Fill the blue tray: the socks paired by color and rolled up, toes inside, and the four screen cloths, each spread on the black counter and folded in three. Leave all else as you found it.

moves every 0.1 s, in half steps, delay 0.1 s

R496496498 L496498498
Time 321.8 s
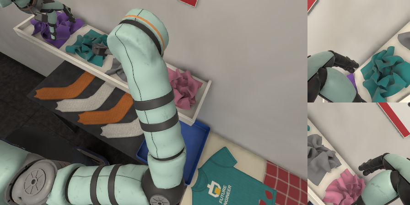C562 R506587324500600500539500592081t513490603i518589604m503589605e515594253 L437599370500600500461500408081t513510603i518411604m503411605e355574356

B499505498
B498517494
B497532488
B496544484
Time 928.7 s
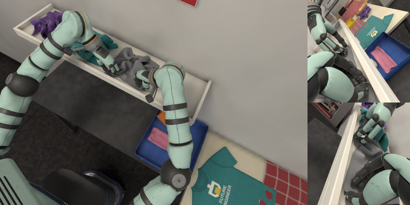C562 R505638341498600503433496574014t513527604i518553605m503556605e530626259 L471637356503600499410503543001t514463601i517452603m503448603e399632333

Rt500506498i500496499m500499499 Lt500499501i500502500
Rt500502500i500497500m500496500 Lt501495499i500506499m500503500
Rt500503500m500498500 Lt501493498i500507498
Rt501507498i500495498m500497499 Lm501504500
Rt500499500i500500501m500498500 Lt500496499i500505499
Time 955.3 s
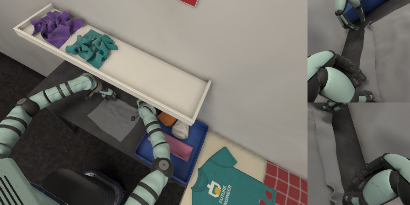C562 R506732361503600507473494596016t513525604i518553605m503554605e528671266 L459731375504600496401503487021t513477605i518444605m503444606e374687334

R500480494503504500500t500493500i500507500m500507500 L504482505503490500500
R497476487501510502500m500506500 L499478496503484500500m500496500
R492472478498516504500 L495474488503476500500
R490470472498518504500 L494472484503474500500
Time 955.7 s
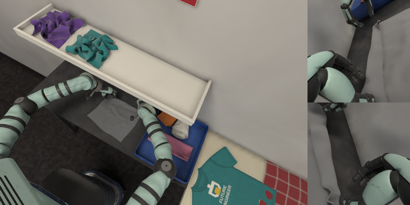C562 R506727359502600507481493598030t513518604i518561605m503561605e531667265 L459727375504600499404503474030t513482605i518439606m503439606e371684334

R488472471498518504500 L493472482503474500500
R488470473497518505500 L493474485503474500500
R490472472497518505500t500501500i500499500 L493474485501474502500
R485482463497520503500m500499500 L489480475501472502500
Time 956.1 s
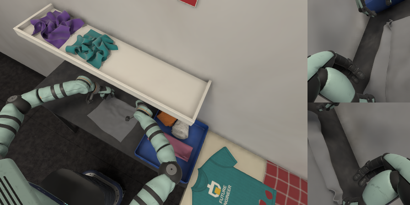C562 R503721353500600506495494600031t513518604i518561605m503561605e535662262 L457721372503600501411504455030t513482605i518439606m503439605e366681335

R479488453497522500500t500502500i500498500 L483486467501468502500t500499500i500501500m500501500
R475490448497522500500t500504500i500498500m500498500e511484488 L482488463500466500500
R476492450498522501500t500501500i500499500m500499500e508486494 L483488464500468500500
R486494468498514501500 L489494478500482500500
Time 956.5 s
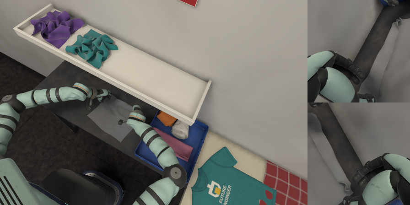C562 R499719343501600505512495599026t513520604i518559605m503559605e538659258 L454719365503600503424504435029t513481605i518440606m503440605e362680334

L496498493498494501500
hold
L500498497
hold
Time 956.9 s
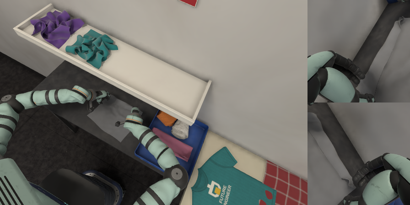C562 R498719342500600504514496599027t513520604i518559605m503559605e538659258 L453719365502600502426503433029t513481605i518440606m503440605e362680334

hold
hold
hold
hold
R502512509504512499500 L500510503505488496500t500498500i500502500m500501500
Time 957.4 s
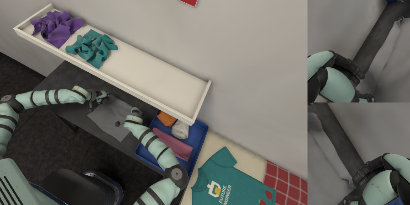C562 R498719342500600504513496599027t513519604i518559605m503559605e538659258 L453719364502600502426503433029t513481605i518440606m503440605e362680334

R504526520510526497500t500504499i500497499m500498499 L498524510508474494500t500493499i500505499m500502499
R505532525512530495500t500501500i500498500m500498500 L497532513509470492500t500497500i500503500m500503500
R508532525512530495500t500506500i500496500m500495500 L499532511509470492500t500495500i500505500m500505500
R508532525512530495500t500508501 L499532511509470492500t500496500i500504500
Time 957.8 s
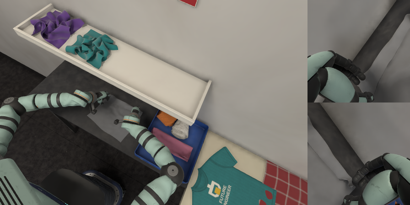C562 R499724346503600509528491596024t513521604i518557605m503558605e535664262 L453724367505600507437509422022t513477604i518444605m503442605e362685333

R506530523512528495500t500503500i500496500m500495500 L501530510510472494500i500505500m500505500
R503528513509518498500t500503500i500495500m500495500 L500526506507482496500t500495500i500505500m500505500
R501524502t500503500m500495500 L499524498t500497499i500502499m500501499
R500522497t500502500i500499500m500500499 L500524497t501491497i500506498m500503498
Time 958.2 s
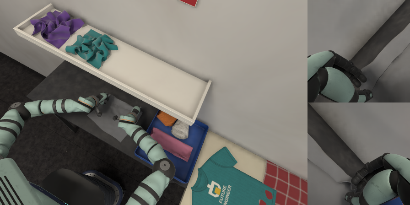C562 R501732351507599514545484588014t513526604i518553605m503553605e529671265 L453731370508599514454516413013t513473605i518448605m503447605e365692330

R499522496t500508498i500496499m500498499 L500522497t500499500i500501500m500501500
R499516498t500501500i500499500m500499500 L500514497t500494498i500505499m500503500
R499508498t500506498i500495499m500497500 L500508497t501490497i500507498m500504499
R500504497t501510497i500493498m500496499 L499504498t499502501i500499501m500501501
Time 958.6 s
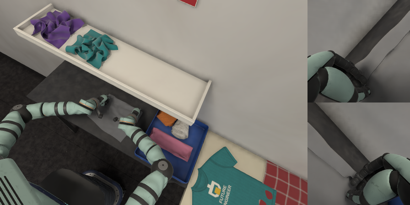C562 R501737351508599515546483587006t513531604i518550605m503550604e528674265 L453737369508599515454517413005t513469603i518452605m503449605e365695329

R500504497t500501500i500499500m501500500 L499502498t500501500i500499500m501500500
Rt499495502i500503501m500501501 L500500497t499507502i500496501m500499501
Rt499493502
Ri500502501
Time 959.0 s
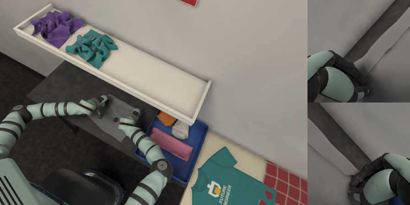C562 R501738351508599515546483587001t513534603i518547605m504549605e528675265 L453738369508599515454517413003t513467603i518453604m504451605e365695329

Rt500495501 L499498498
hold
Rt500495501
Rt500495501i500501500m500501500 Lt500502501i500499500m500499500
R499500498502500499500t500494501 L500498497504500499500t500503501
R500500500t500491501i500504500m500504500 L500498500502500499500t500506501i500496500m500496500
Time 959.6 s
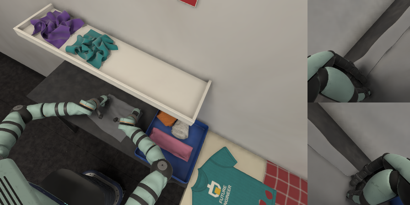C562 R501738351508599515546483587007t513530604i518550606m503550605e528675265 L453738369508599515454517413007t513470604i518451605m503451605e365695329

R501502502497500503500t500491501e492494506 L503500503496500501500t500507501
R504502505493500504500t500489501i500505500m500504500 L505500506493500504500t500510500i500495500m500495500
R505500506493502504500t501487501i500505500m500504500 L505500506493500504500t500511500i500495500m500495500
R505500506494502502500t500487501m500504500 L504500507495500504500t500511500
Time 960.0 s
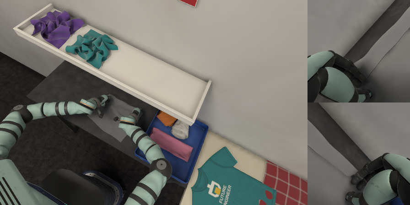C562 R501738352507599513546485588014t512526604i518553606m503553605e527674266 L453738370507599513454515412014t513474604i518447605m503447605e366694329

R505502506497500503500t501485501i500505500m500506500 L504500507497500503500t500513500i500494500m500494500
R504502505497500503500 L504500505497500503500t500512500
R502502506496500501500t500485500i500506500m500507500 L504500505497500503500t500514500i500493500m500494500
R502502506m500504500 L504500505t500512500m500495500
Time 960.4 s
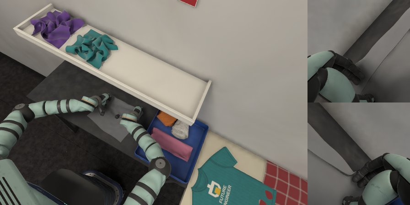C562 R502738354505600509546490588031t513516604i518559606m503560605e525673268 L454738372504599509454510412031t513484603i518440605m503440605e369693330

R504504505498500501500t500485499i500507500m500507500 L504500505497500500500t500513500i500493500m500493500
R504504505498500501500t501489499i500504500m500504500 L504500505t500511500m500494500
R504502505498500501500t501487499i500509500m500507500 L504500505498500501500t501512500i500493500m500493500
R504502505i500508500 L504500505t501511499i500494500m500494500
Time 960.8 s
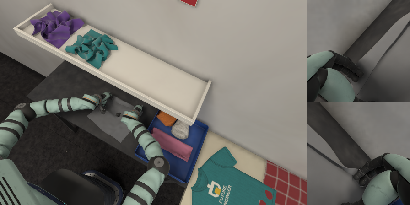C562 R503738355504600507546492588045t513507604i518565606m503566605e524673269 L455738373504600507454508412047t513493604i518434605m503434605e370692330

R504502505500500500500t501489499i500509500m500509500 L505500506t501510499i500493500m500494500
R504502505t500490499i500506499m500510499 L504500505500500500500t501509499i500494500m500494500
R504502505500500500500t500491499i500506500m500508500 L504500505t500507500i500494500m500494500
R503500503t500492499i500506500m500506500 L504500505500500500500t500506500i500494500m500494500
